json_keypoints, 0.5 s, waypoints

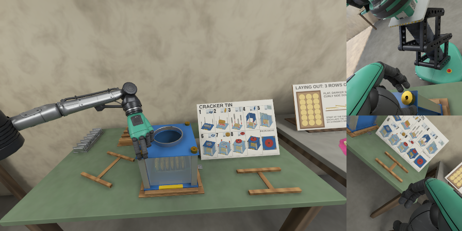R 370 -369 241, 0 1 -100, 86 50 1, 31, tips 15 24 124, 23 70 125, 7 70 125, -10 40 66, -22 39 59. L 426 299 211, -1 0 -100, 64 77 -1, 34, tips 18 -22 124, 23 -71 126, 6 -71 125, -10 -40 62, -21 -38 56. Base. Head 23 17. Camera 160 37 514, 82 38 -43, 39 -92 -6
{"right": {"points": [369.9, -371.0, 361.2, 348.2, -382.2, 241.0, 392.0, -356.7, 241.4], "thumb": [15.1, 24.3, 124.4], "index": [23.5, 70.0, 125.1], "middle": [6.5, 69.9, 125.3], "ring": [-9.9, 39.9, 66.0], "little": [-21.8, 38.8, 59.1]}, "left": {"points": [426.6, 299.7, 330.5, 443.1, 320.0, 210.4, 408.6, 278.8, 210.7], "thumb": [18.1, -22.3, 124.5], "index": [23.3, -70.6, 125.6], "middle": [5.7, -71.3, 125.1], "ring": [-9.6, -39.5, 62.1], "little": [-21.0, -38.4, 56.1]}, "base": [0.0, 0.0, 0.000], "head": [0.404, 0.298]}

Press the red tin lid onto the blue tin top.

{"right": {"points": [368.6, -370.4, 360.8, 346.9, -381.4, 240.6, 390.9, -356.3, 241.0], "thumb": [15.2, 24.2, 124.4], "ring": [-9.9, 39.9, 66.1], "little": [-21.3, 38.9, 58.6]}, "left": {"points": [427.1, 300.0, 448.5, 443.2, 319.8, 328.3, 409.4, 279.5, 328.6], "thumb": [15.6, -22.4, 125.0], "index": [23.3, -70.8, 125.6], "middle": [6.1, -71.1, 125.8], "ring": [-9.5, -40.5, 65.7], "little": [-21.3, -39.4, 59.2]}, "base": [0.0, -0.1, 0.000]}
